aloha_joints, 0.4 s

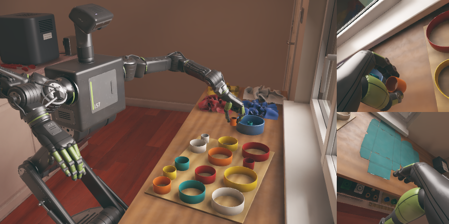R joints 39 135 -43 134 110 -35 14, 300 -411 236, 0 0 -100, 100 0 0, 96, tips 15 -12 123, 21 106 124, 4 106 125, -13 107 122, -28 104 102. L joints 73 76 -78 104 53 -67 62, 499 430 97, -1 -1 -100, -90 -44 1, 24, tips 15 -27 124, 24 -65 125, 6 -65 125, -10 -43 56, -22 -42 51. Torso joints 320. Base. Camera 949 -957 728, -46 80 -38, 87 50 -1
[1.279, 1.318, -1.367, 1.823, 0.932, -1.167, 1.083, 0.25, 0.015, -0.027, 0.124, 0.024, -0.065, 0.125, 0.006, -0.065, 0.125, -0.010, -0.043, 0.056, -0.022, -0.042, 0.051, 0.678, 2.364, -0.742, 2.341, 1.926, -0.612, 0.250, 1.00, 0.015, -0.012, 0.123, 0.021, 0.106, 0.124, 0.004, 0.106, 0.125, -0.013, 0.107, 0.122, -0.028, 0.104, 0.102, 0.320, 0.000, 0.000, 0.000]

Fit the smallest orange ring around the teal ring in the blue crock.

[1.265, 1.302, -1.326, 1.477, 1.063, -1.022, 0.789, 0.10, 0.016, -0.037, 0.122, 0.023, -0.060, 0.124, 0.006, -0.061, 0.124, -0.010, -0.043, 0.056, -0.022, -0.041, 0.051, 0.678, 2.364, -0.741, 2.340, 1.926, -0.612, 0.250, 1.00, 0.015, -0.012, 0.123, 0.021, 0.106, 0.124, 0.004, 0.106, 0.125, -0.013, 0.107, 0.122, -0.028, 0.104, 0.102, 0.320, 0.000, 0.000, 0.000]
